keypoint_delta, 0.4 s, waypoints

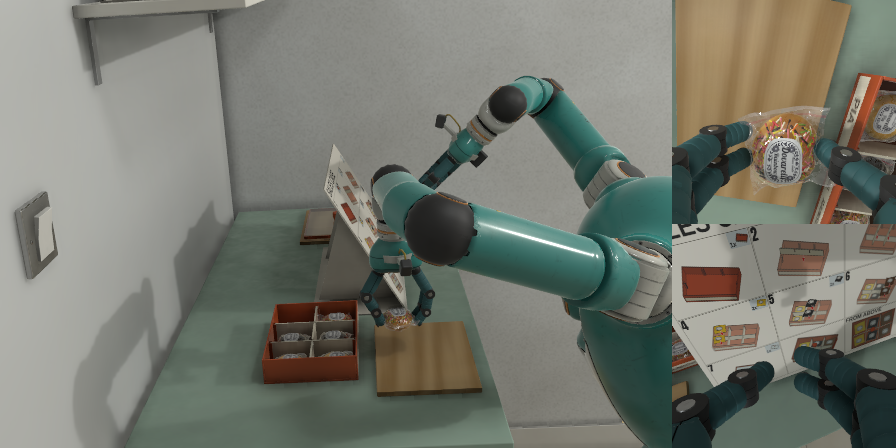R 159 440 1632, -67 71 23, 34 1 94, 15, tips 0 -16 145, 12 16 147, -12 15 147. L 72 585 1310, 0 100 1, -99 0 -11, 47, tips 0 32 145, 12 -32 147, -12 -32 147. Base. Camera 671, -2 30 95, 100 6 0

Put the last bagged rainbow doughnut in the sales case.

R500500500498500496502500504t500500500i500500500m500500500 L500489500505501500496501500t500498500i500501499m500501500
